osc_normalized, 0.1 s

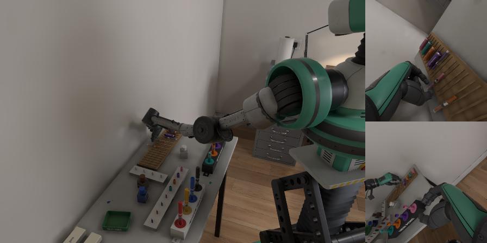R 472 106 104, -42 86 -30, 87 29 -40, 26, tips 15 27 124, 24 67 125, 6 68 125, -10 40 67, -21 39 60. L 567 515 21, 19 24 -95, -78 62 0, 7, tips 15 -31 124, 16 -63 125, 6 -44 74, -10 -40 66, -22 -39 59. Base. Camera -564 687 840, 81 -23 -54, -27 -96 0

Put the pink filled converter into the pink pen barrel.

[0.000, 0.000, 0.000, 0.000, 0.000, 0.000, 0.47, 0.000, 0.000, 0.000, 0.000, 0.000, 0.000, 0.000, 0.000, 0.000, 0.000, 0.000, 0.000, 0.000, 0.000, 0.000, 0.000, 0.000, 0.000, 0.000, 0.000, 0.000, 0.97, 0.000, -0.033, -0.003, 0.001, 0.028, -0.004, 0.006, 0.000, -0.009, 0.000, 0.000, 0.000, -0.007, -0.002, -0.008, 0.000, 0.000, 0.000]
